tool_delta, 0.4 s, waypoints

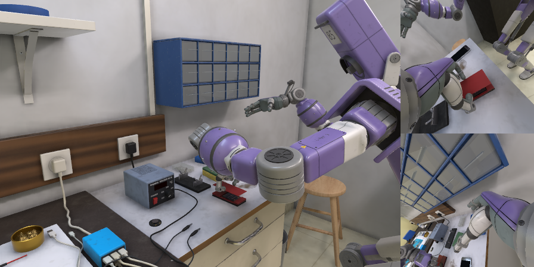R 262 195 1215, -60 29 -75, -75 11 65, 96, tips 15 -12 123, 21 106 124, 4 106 125, -13 107 122. L 92 400 830, 0 100 0, -70 0 -71, 27, tips 16 -19 107, 17 -76 108, 6 -45 63, -10 -43 56. Camera 1180, 0 24 97, 100 1 0

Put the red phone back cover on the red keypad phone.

R500500500 L499501520500500499485t500495499i501505499r500500500
